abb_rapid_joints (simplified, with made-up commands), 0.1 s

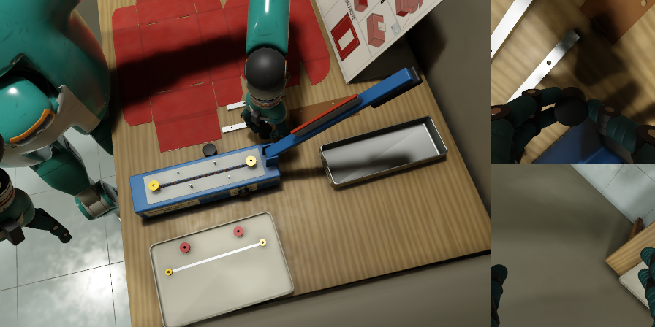R joints 121 41 -83 110 101 -107 -18, 391 -91 285, 20 -43 -88, -27 84 -48, 126, tips 0 -75 146, 12 74 147, -12 74 147. L joints 44 93 -52 119 -96 70 58, 351 396 53, 1 0 -100, 95 31 1, 22, tips 0 20 145, 12 -19 146, -12 -21 146. Torso joints 474. Base. Camera 643 172 829, -30 17 -94, 58 81 -5
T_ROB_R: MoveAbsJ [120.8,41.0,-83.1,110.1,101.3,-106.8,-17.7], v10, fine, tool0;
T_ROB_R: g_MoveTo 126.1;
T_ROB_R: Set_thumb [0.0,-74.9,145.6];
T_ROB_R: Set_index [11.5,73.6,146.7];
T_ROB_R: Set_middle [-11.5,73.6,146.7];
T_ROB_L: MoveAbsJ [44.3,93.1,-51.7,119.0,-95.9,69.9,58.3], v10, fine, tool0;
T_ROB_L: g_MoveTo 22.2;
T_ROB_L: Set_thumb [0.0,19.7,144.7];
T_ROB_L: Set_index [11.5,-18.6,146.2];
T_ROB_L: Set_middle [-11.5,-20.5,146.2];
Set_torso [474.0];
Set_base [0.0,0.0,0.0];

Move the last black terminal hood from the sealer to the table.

T_ROB_R: MoveAbsJ [120.9,41.1,-83.1,110.2,101.3,-106.8,-17.6], v10, fine, tool0;
T_ROB_L: MoveAbsJ [42.9,91.0,-52.8,117.9,-98.8,68.5,58.8], v150, fine, tool0;
T_ROB_L: g_MoveTo 7.5;
T_ROB_L: Set_thumb [0.0,-0.3,135.7];
T_ROB_L: Set_index [11.5,-3.6,140.2];
T_ROB_L: Set_middle [-11.5,-2.6,140.2];
Set_base [-0.1,0.0,0.0];
